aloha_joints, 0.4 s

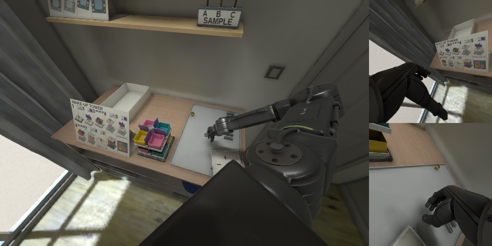R joints 58 89 -105 117 28 -45 92, 344 -428 122, -16 8 -98, 86 -48 -18, 16, tips 13 25 104, 20 54 105, 5 53 105, -8 34 55, -18 33 50. L joints -24 127 30 118 89 -50 57, 504 263 466, 0 0 -100, -100 0 0, 81, tips 13 10 103, 18 -89 104, 3 -90 105, -11 -90 102, -24 -88 86. Torso joints 916. Base. Head -38 49. Camera 114 -49 743, 52 -40 -75, -61 -79 0
[-0.426, 2.220, 0.515, 2.061, 1.550, -0.870, 0.988, 1.00, 0.013, 0.010, 0.103, 0.018, -0.089, 0.104, 0.003, -0.090, 0.105, -0.011, -0.090, 0.102, -0.024, -0.088, 0.086, 1.008, 1.552, -1.825, 2.036, 0.482, -0.780, 1.601, 0.20, 0.013, 0.025, 0.104, 0.020, 0.054, 0.105, 0.005, 0.053, 0.105, -0.008, 0.034, 0.055, -0.018, 0.033, 0.050, 0.916, 0.000, 0.000, 0.000, -0.662, 0.854]

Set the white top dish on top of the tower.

[-0.427, 2.221, 0.515, 2.060, 1.550, -0.870, 0.987, 1.00, 0.013, 0.010, 0.103, 0.018, -0.089, 0.104, 0.003, -0.090, 0.105, -0.011, -0.090, 0.102, -0.024, -0.088, 0.086, 0.878, 1.600, -1.915, 1.950, 0.348, -0.671, 1.904, 0.20, 0.013, 0.025, 0.105, 0.020, 0.053, 0.105, 0.005, 0.053, 0.105, -0.008, 0.034, 0.055, -0.018, 0.033, 0.050, 0.916, 0.000, 0.000, 0.000, -0.660, 0.853]
